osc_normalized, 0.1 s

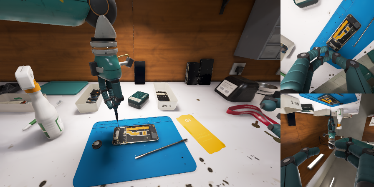R 338 -223 932, 50 87 0, -87 50 -1, 33, tips 0 -26 130, 12 25 131, -12 24 131. L 470 80 864, 1 0 -100, -76 -65 -1, 0, tips 0 9 145, 12 -7 147, -12 2 144. Base. Head -1 29. Camera 198 -1 1047, 88 -1 -48, -1 -100 0

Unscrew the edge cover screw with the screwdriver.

[0.000, 0.000, 0.000, 0.000, 0.000, 0.000, 0.47, 0.000, 0.000, 0.000, 0.000, 0.000, 0.000, 0.000, 0.000, 0.000, -0.005, 0.003, -0.006, -0.005, -0.002, 0.229, 1.00, 0.000, 0.000, 0.000, 0.000, 0.000, 0.000, 0.000, 0.000, 0.000, 0.000, 0.000, 0.000, 0.000, 0.000]
